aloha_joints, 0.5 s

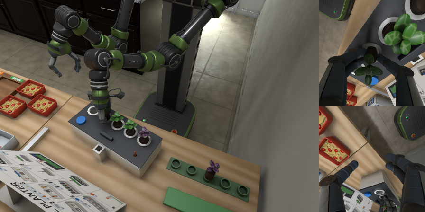R joints 13 21 121 -7 -102 -161, 561 -324 150, 8 12 -99, -84 54 0, 60, tips 0 -39 145, 12 38 146, -12 38 146. L joints -28 47 69 -29 -92 -133, 688 -51 121, -4 -3 -100, 90 44 -5, 21, tips 0 18 145, 12 -20 146, -12 -20 146. Torso joints 578. Base. Camera 1100 322 788, -62 -22 -75, -39 92 6
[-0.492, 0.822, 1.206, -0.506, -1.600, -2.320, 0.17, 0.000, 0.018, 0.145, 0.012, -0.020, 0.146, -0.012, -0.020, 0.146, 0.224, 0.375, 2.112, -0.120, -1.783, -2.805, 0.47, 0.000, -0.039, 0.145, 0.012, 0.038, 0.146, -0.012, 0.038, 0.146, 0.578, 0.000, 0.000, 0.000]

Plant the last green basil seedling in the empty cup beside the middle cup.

[-0.493, 0.813, 1.205, -0.508, -1.586, -2.313, 0.05, 0.000, 0.014, 0.144, 0.012, -0.015, 0.145, -0.012, -0.016, 0.145, 0.224, 0.376, 2.110, -0.120, -1.782, -2.805, 0.48, 0.000, -0.039, 0.145, 0.012, 0.038, 0.146, -0.012, 0.039, 0.146, 0.578, 0.000, 0.000, 0.000]
